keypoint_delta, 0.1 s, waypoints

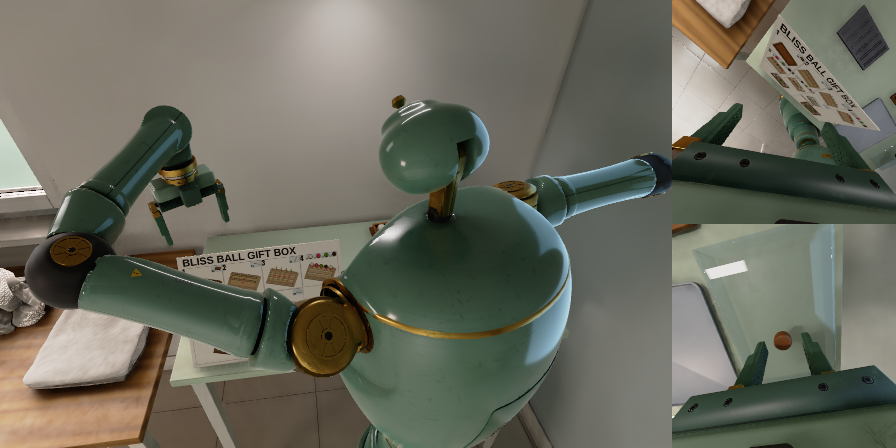R 492 809 842, 1 100 0, 99 -1 14, 48. L -303 458 604, 0 100 0, 80 0 60, 110. Base. Camera 891, -2 61 79, 100 3 0

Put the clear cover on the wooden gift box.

R500519501499499498499500498 L499500501501500499501499498 B500500500
